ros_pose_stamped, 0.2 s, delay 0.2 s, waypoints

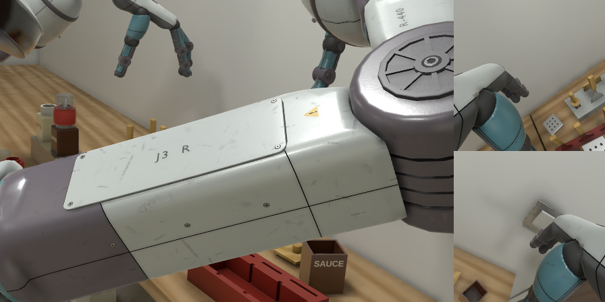R 707 -62 340, 0 0 -100, 100 0 0, 119, tips 21 -14 152, 30 130 154, 6 130 155. L 604 499 265, 0 0 -100, -100 0 0, 119, tips 21 14 152, 30 -130 154, 6 -130 154. Base. Camera 114 -824 516, 43 85 -29, 90 -43 7
right_pose: {position: {x: 0.7070, y: -0.0623, z: 0.3397}, orientation: {x: -0.707, y: -0.707, z: 0.000, w: 0.001}}
right_gripper: {position: 0.1190}
right_thumb: {thumb_x: 0.0212, thumb_y: -0.0135, thumb_z: 0.1519}
right_index: {index_x: 0.0300, index_y: 0.1295, index_z: 0.1536}
right_middle: {middle_x: 0.0057, middle_y: 0.1302, middle_z: 0.1545}
left_pose: {position: {x: 0.6041, y: 0.4986, z: 0.2647}, orientation: {x: 0.707, y: -0.707, z: -0.001, w: 0.000}}
left_gripper: {position: 0.1190}
left_thumb: {thumb_x: 0.0214, thumb_y: 0.0135, thumb_z: 0.1519}
left_index: {index_x: 0.0299, index_y: -0.1296, index_z: 0.1536}
left_middle: {middle_x: 0.0058, middle_y: -0.1301, middle_z: 0.1545}
base: {forward: 0.0000, left: 0.0000, turn_left: 0.000}

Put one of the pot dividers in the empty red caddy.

right_pose: {position: {x: 0.7058, y: -0.0605, z: 0.3405}, orientation: {x: -0.707, y: -0.707, z: 0.000, w: 0.000}}
left_pose: {position: {x: 0.6030, y: 0.5003, z: 0.2646}, orientation: {x: 0.707, y: -0.707, z: 0.000, w: 0.000}}
base: {forward: -0.0115, left: 0.0313, turn_left: 0.000}
